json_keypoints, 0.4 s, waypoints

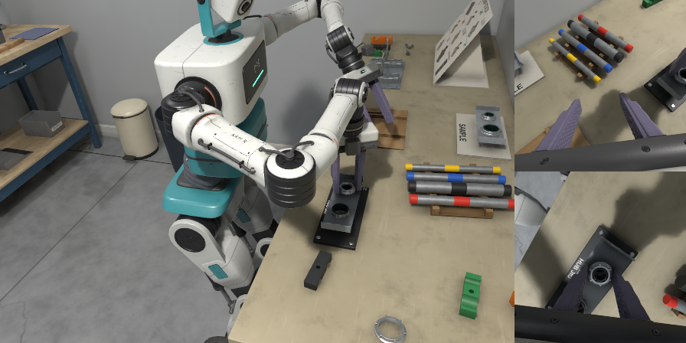R 390 -110 912, 0 0 -100, 93 37 0, 45. L 461 98 978, 48 -35 -80, -58 -81 0, 70. Base. Camera 453 -966 1584, -27 77 -58, 96 26 -10
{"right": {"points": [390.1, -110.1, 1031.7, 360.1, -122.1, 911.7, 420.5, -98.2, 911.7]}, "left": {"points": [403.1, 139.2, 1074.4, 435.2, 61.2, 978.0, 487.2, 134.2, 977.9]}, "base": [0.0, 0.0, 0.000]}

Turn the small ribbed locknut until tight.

{"right": {"points": [390.3, -109.4, 1031.8, 366.2, -96.9, 911.8, 415.4, -121.4, 911.9]}, "left": {"points": [403.2, 139.4, 1074.2, 435.2, 61.4, 977.8, 487.2, 134.4, 977.6]}}
